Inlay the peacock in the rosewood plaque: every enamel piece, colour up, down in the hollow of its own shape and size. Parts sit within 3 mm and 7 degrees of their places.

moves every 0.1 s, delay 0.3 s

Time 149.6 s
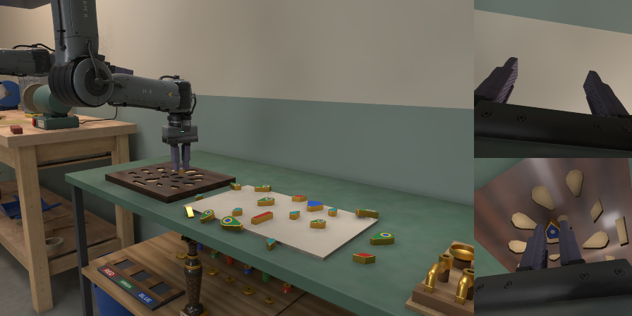C512 R457568516501600500417500445020e423503435 L399497593569517570429496571094e307488482

R491502508500494500500
R497501503
hold
hold
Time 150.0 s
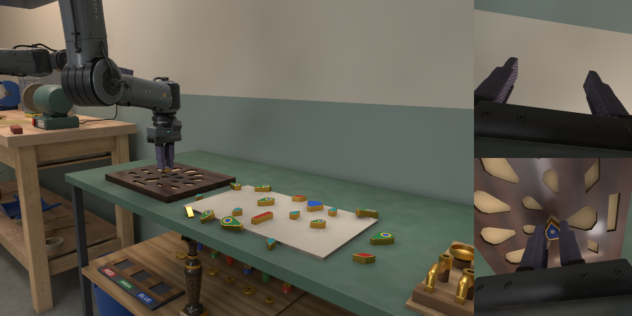C512 R446570525500600500431500428020e427503440 L399497593569517570429496571094e307488482

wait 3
R500503499500499500500
R501507499
R501508500
R500508500
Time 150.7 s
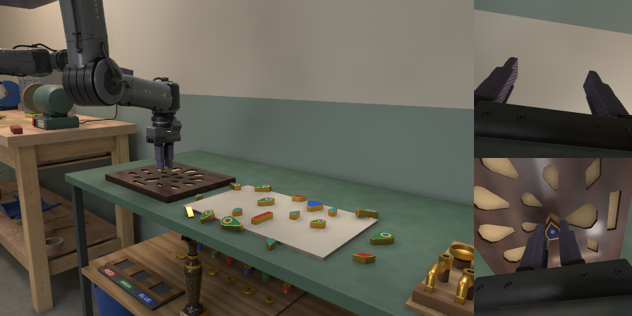C512 R445570525500600500431500427020e427503441 L399497593569517570429496571094e307488482

R500508500501499500500
R500507500
R500506500
R500505500
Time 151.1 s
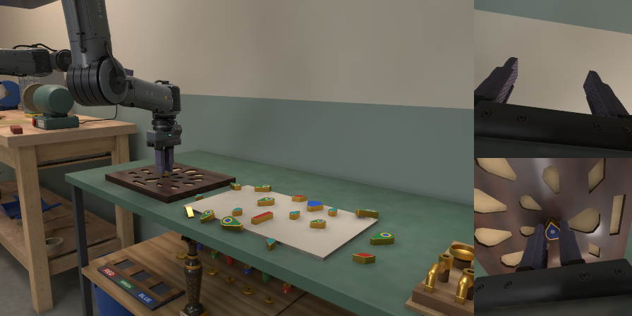C512 R445573525500600500432500427020e430503441 L399497593569517570429496571094e307488482

hold
hold
R500500500
hold
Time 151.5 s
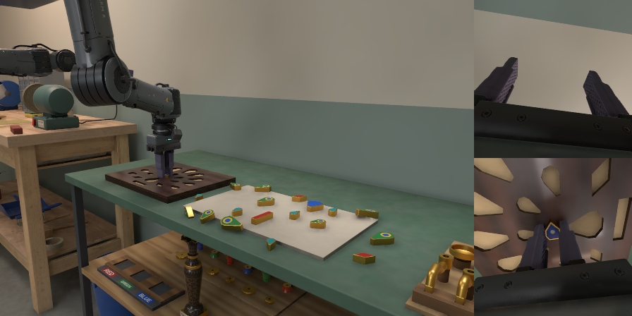C512 R445576525500600501433500426020e432503440 L399497593569517570429496571094e307488482

hold
hold
R500500500500500500518
hold
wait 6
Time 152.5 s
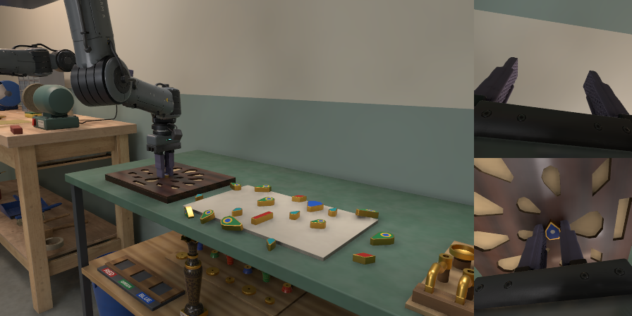C512 R445576525500600501433501426030e432503440 L399497593569517570429496571094e307488482

R500498500
R500494500
R502489500500502500500
R506485499500505500500
R515485495500512500500
